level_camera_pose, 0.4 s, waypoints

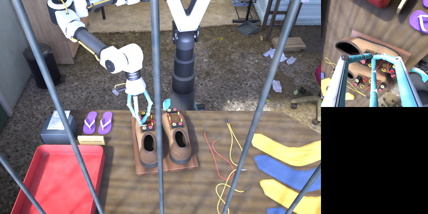R -98 901 784, 9 96 -25, 5 25 97, 4, tips 0 -15 199, 3 0 198, -6 0 198. Base. Camera 1835, -1 72 69, 100 2 0
R476725446509596475505525597004t500500500i500500500m500500500 B500500500

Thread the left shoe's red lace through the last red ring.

R472725444535594495535492593001i494498498m506499498
